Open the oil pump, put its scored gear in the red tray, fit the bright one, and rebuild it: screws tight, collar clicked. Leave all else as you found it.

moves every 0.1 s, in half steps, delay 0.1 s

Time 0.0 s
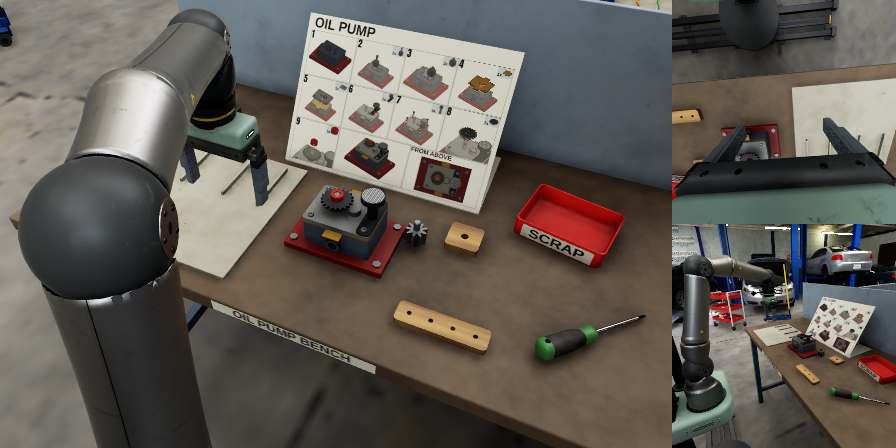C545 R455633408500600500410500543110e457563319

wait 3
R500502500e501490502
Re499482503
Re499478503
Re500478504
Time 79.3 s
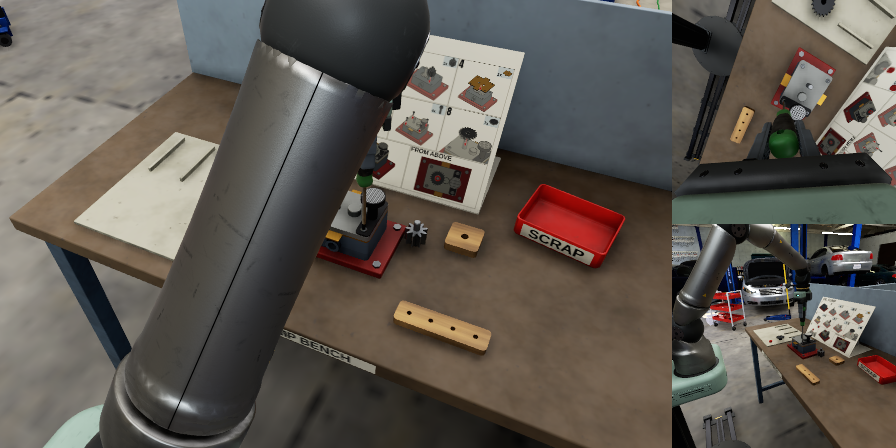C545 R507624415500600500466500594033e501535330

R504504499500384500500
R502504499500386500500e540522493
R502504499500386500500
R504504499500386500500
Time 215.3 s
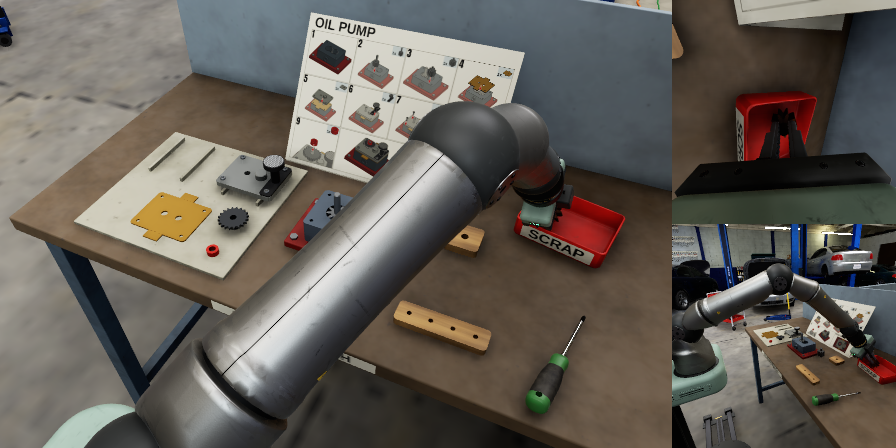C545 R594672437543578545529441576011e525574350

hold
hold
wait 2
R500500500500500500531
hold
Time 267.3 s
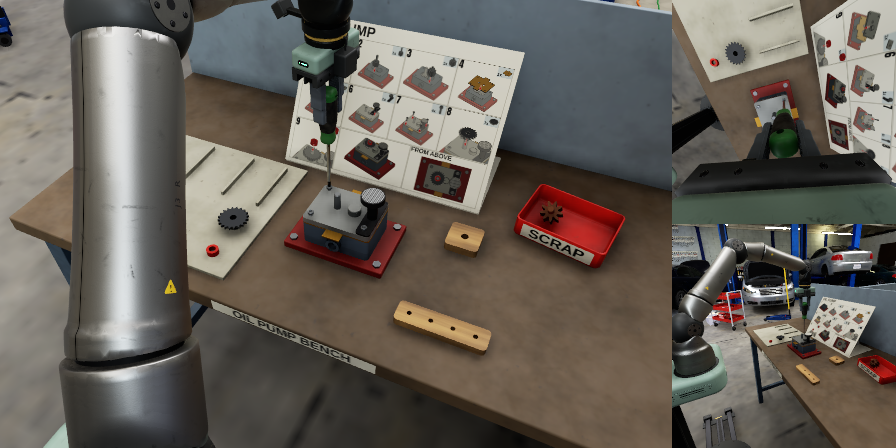C545 R493624443499600500566500575033e454546363

R498488501499514498500
R500488500500456500500
R502496499500410500500
R500500500500392500500
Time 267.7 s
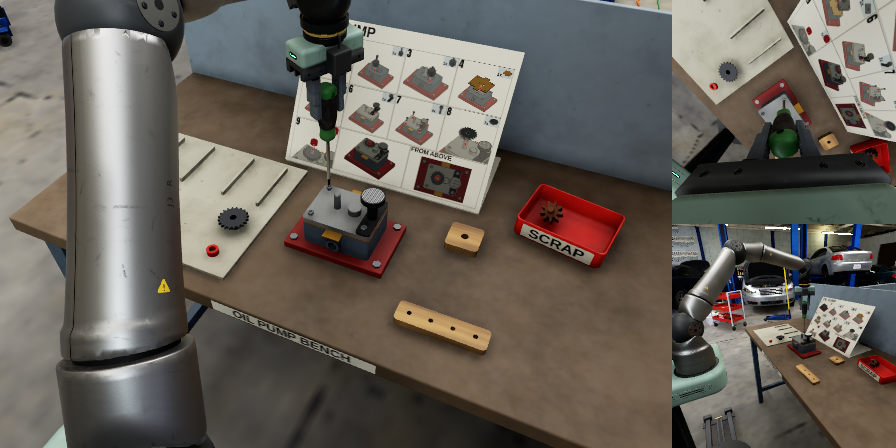C545 R493622443500600500576500565033e453546363

R500498500500390500500
R501498502500388500500
R500500500500388500500e519494495
R497500499500388500500
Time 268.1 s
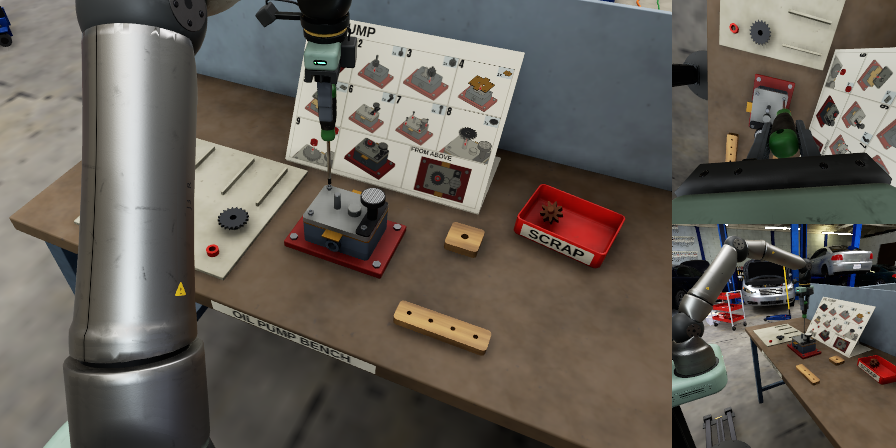C545 R493622443500600500502500600033e459544361

R498500501500388500500
R500500500500388500500
R502500499500388500500
R500498500500388500500
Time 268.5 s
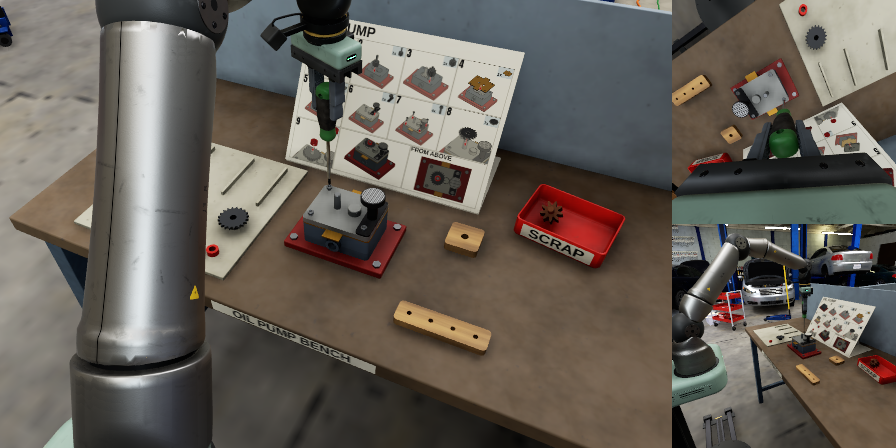C545 R493622443500600500426500567033e464543360

R500498500500388500500
R500500500500388500500
R500500500500388500500
R500500500500388500500
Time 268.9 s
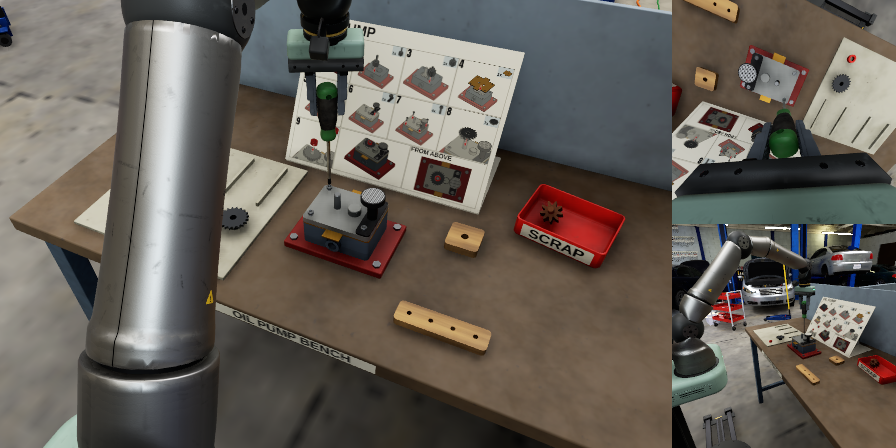C545 R493622443500600500401500488033e469542358

R500500500500388500500
R500500500500388500500
R500502500500388500500e516500496
R500502500500388500500
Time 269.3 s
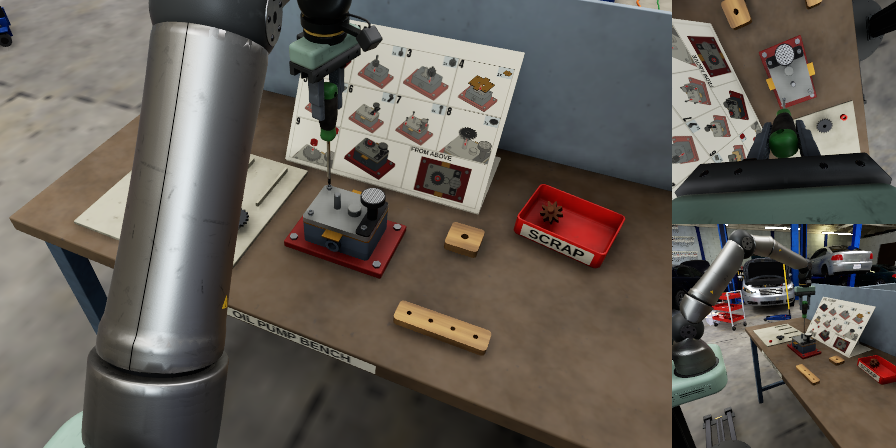C545 R493622443500600500444500417033e475542357

R500500500500388500500
R502500499500388500500
R500500500502396499500
R498506501502436499500
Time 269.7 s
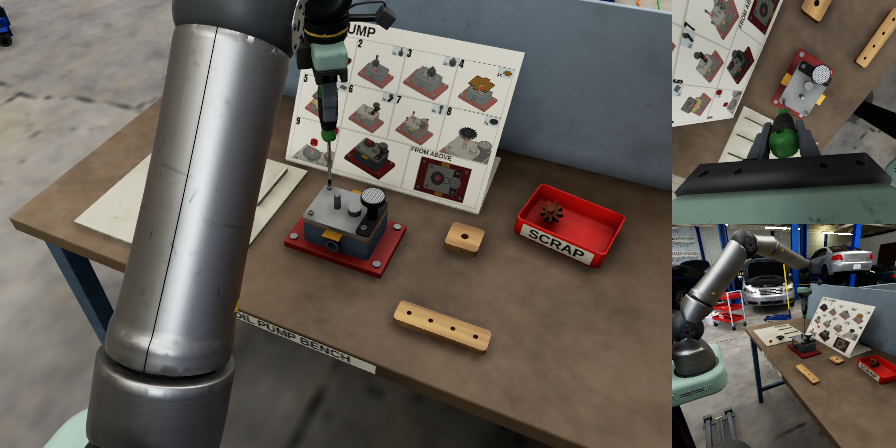C545 R493622443500600500526500403033e479543356

R500512500500478500500
hold
R502504499
hold
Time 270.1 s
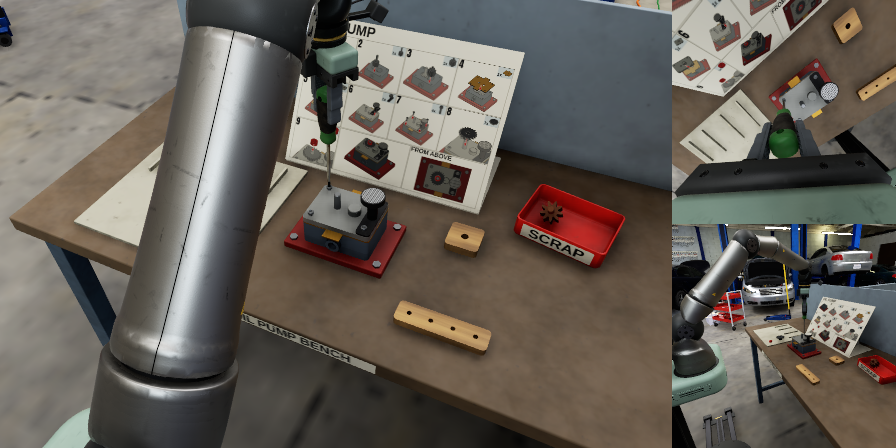C545 R493624443500600500553500415033e481543356

hold
R500504500500548500500
R500504500500596500500
R500504500500612500500
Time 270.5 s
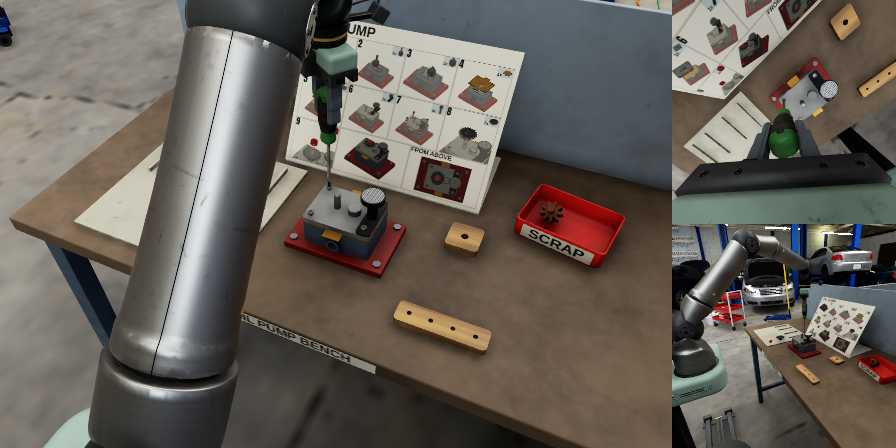C545 R493624443500600500540500408033e480543356

R501504502500614500500
R501504502500616500500
R499504503499614498500
R498504501499614498500
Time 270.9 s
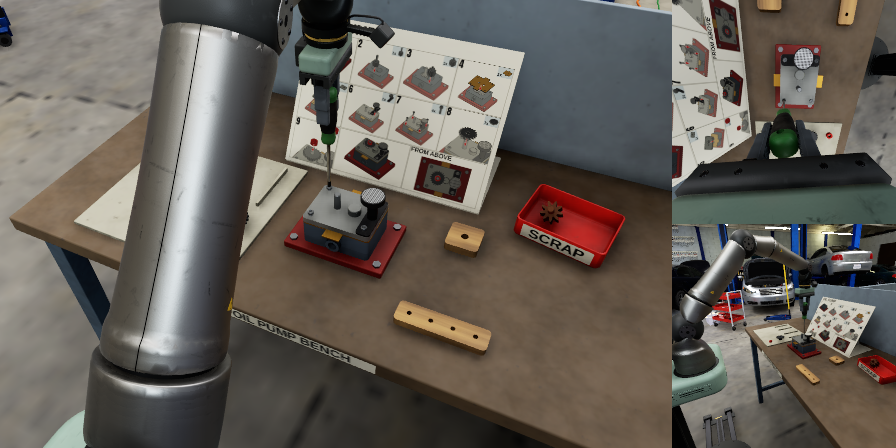C545 R493624443499600500458500409033e475542357

R500504500500614500500
R502504499500616500500
R501504502500616500500
R501504502500614500500e468506511
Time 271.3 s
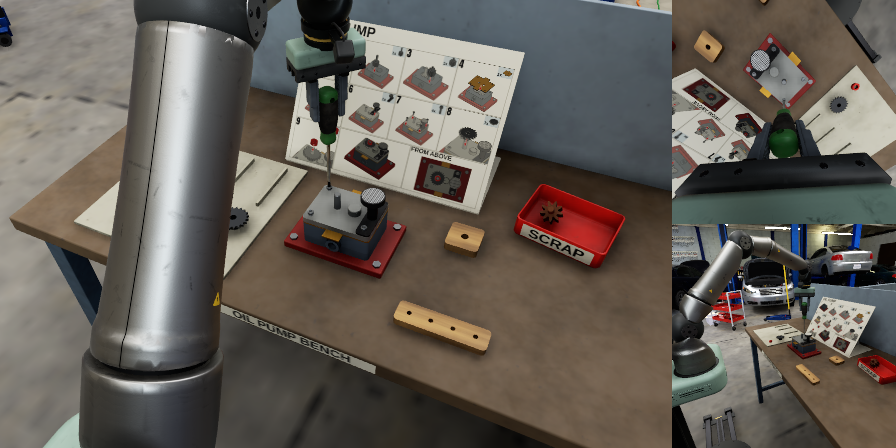C545 R493624443500600500401500483033e469542359

R500504500500614500500
R500504500499614498500
R500504500499614498500
R500504500500616500500
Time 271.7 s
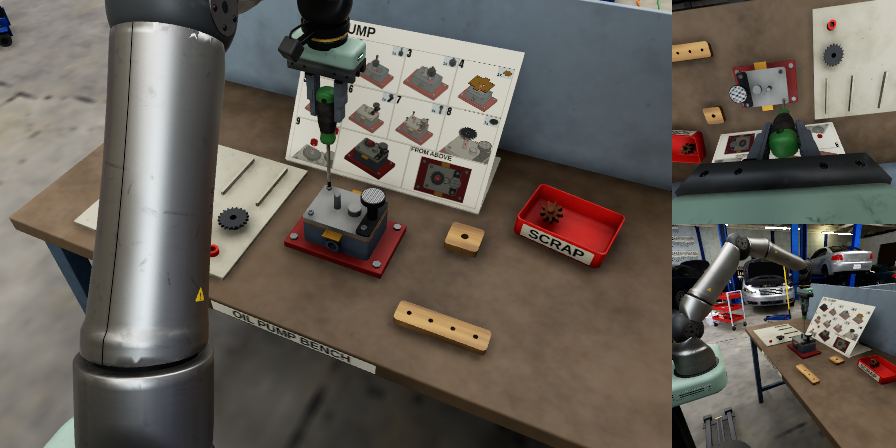C545 R493624443500600500416500554033e464543360

R500504500500616500500
R500504500500614500500
R500504500498614501500
R500504500500614500500
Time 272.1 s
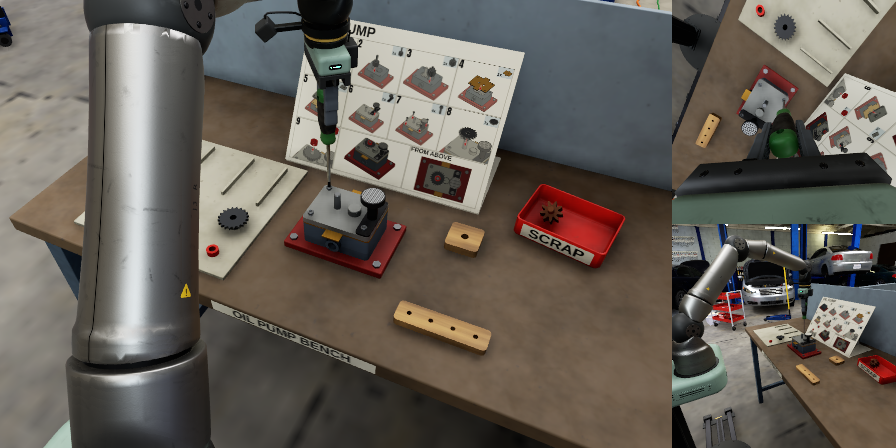C545 R493624443500600500487500599033e459544361

R498504501499614498500
R498504501499614498500
R500502500500608500500e468514512
R500496500500568500500
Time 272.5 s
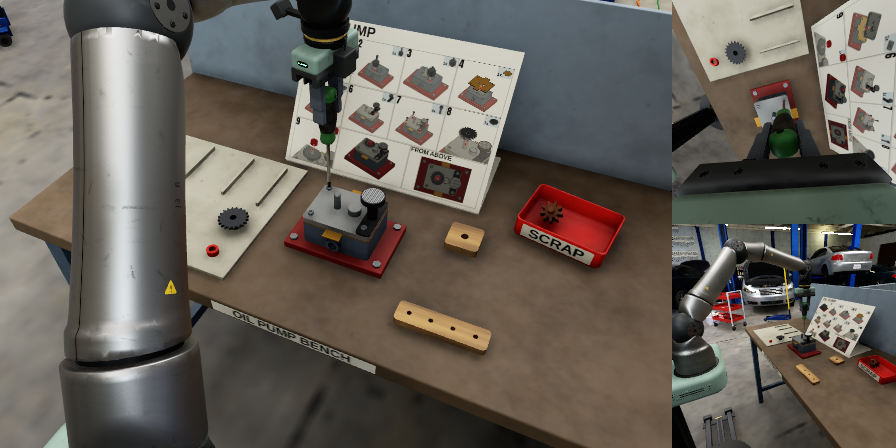C545 R493624443500600500566500575033e454546363

R498488501499516498500
R500486500499456498500
R500494500500410500500
R500500500501392502500
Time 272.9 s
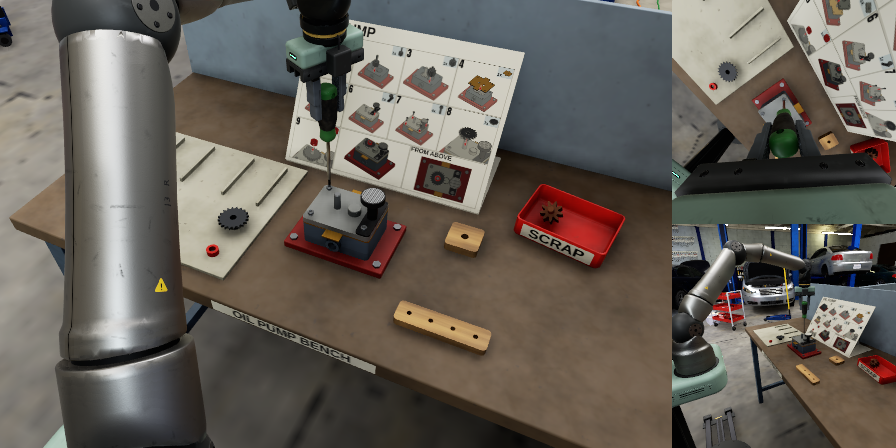C545 R493622443500600500576500565033e452547364

R500500500501390502500
R502498499500388500500
R501500502500388500500
R500500500500388500500
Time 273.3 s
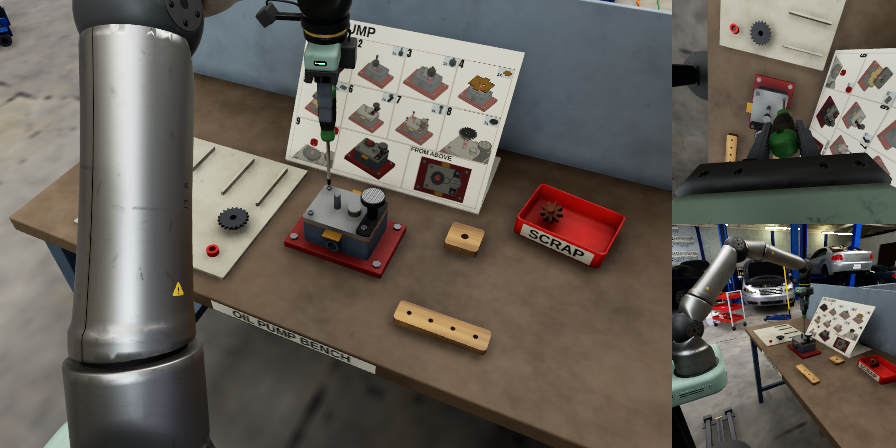C545 R493622443500600500491500600033e460544361

R500500500500388500500
R500500500500388500500
R500500500500388500500
R500498500500388500500
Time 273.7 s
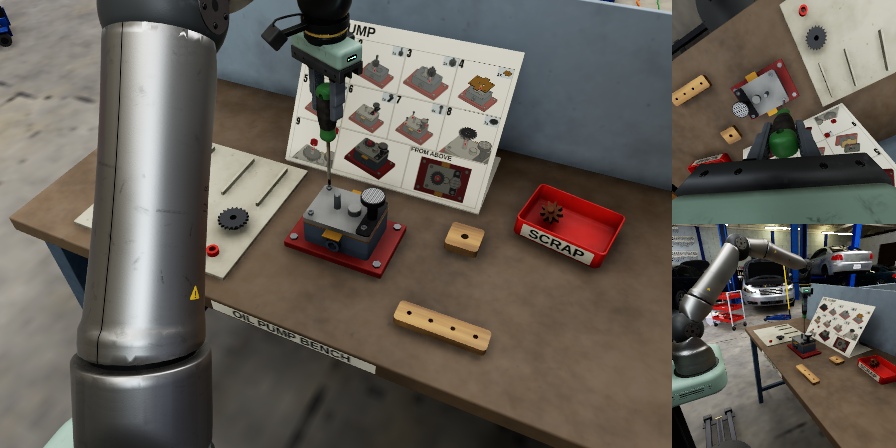C545 R493622443500600500426500567033e464543360

R500498500500388500500
R500500500500388500500e516498496
R500500500500388500500
R498500501500388500500
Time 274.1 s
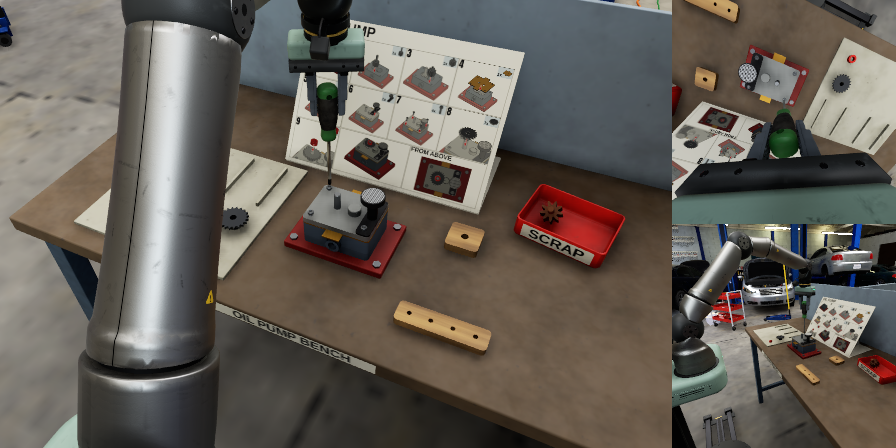C545 R493622443500600500403500477033e469542358

R500500500500388500500
R500500500500388500500
R500500500500388500500
R502500499500388500500
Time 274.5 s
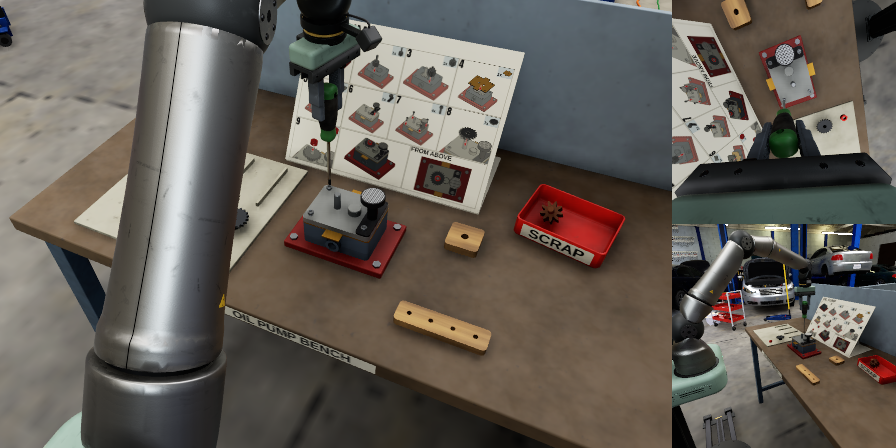C545 R493622443500600500444500417033e474542357

R499500498500388500500
R499500498500388500500
R500502500501396502500
R500508500501436502500
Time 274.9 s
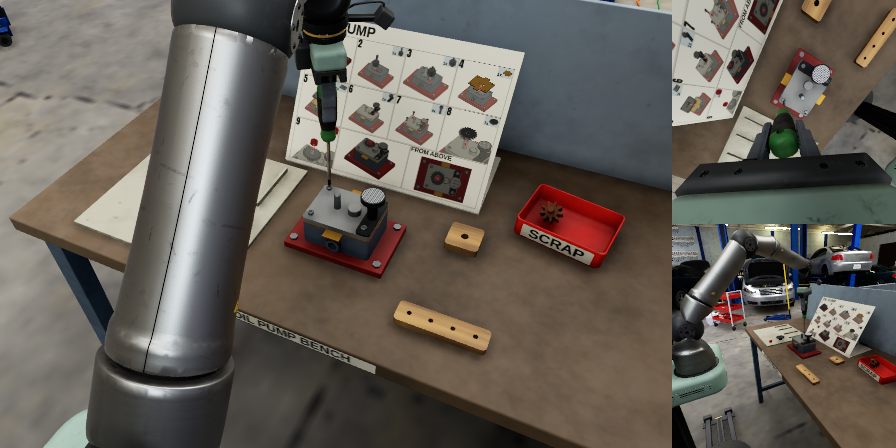C545 R493622443500600500526499403033e479543356

R500512500
R500508500
R500504500500500500500
hold
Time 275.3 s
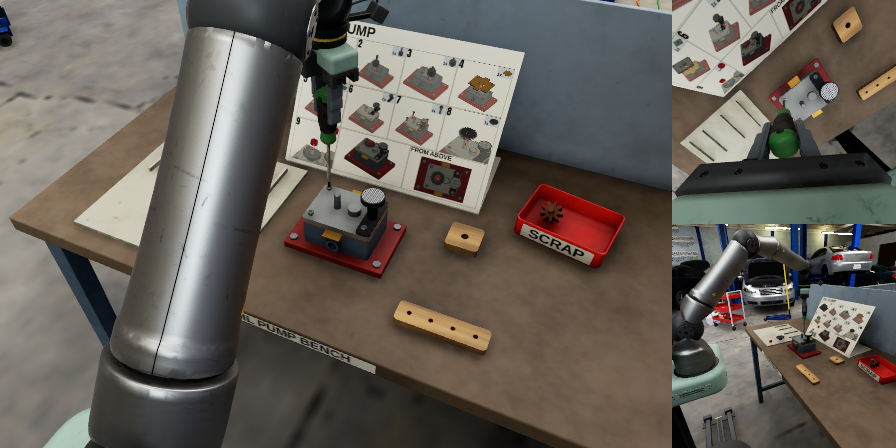C545 R493624443500600500552500415033e481543356

hold
R500504500500548500500
R500504500500596500500
R500506500500612500500
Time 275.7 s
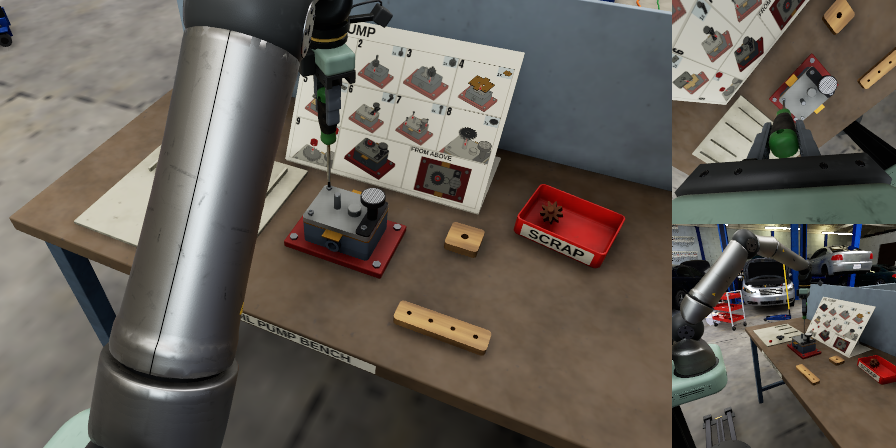C545 R493624443499600500530500405033e480543356

R500506500500614500500
R501506502498614501500
R499506503497614499500e468502511
R498506501499614498500
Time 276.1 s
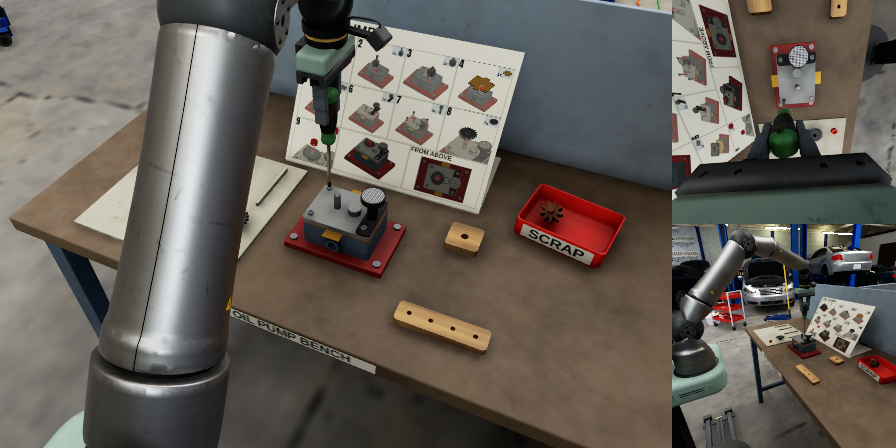C545 R493624443499600500448500414033e476543357

R500506500499614498500
R503506501500614500500
R501506502500614500500
R500506500500616500500
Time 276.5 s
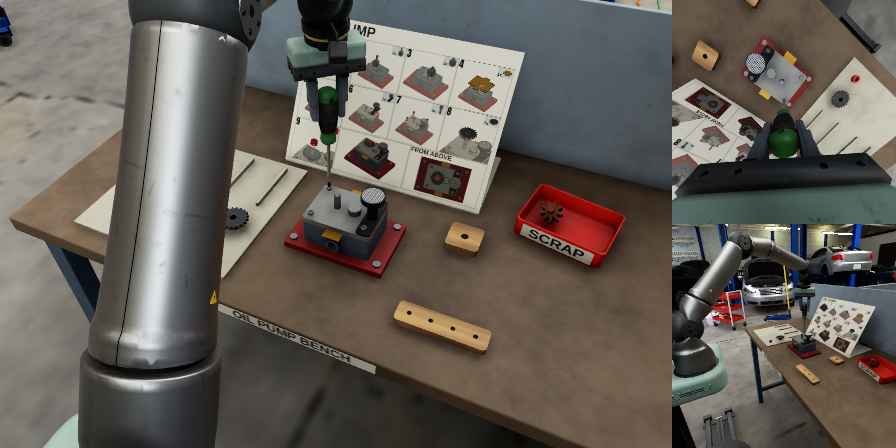C545 R493624443499600500402499483033e470543359

R500506500500616500500
R500506500500614500500
R500506500499614498500
R500506500498614501500e468510511
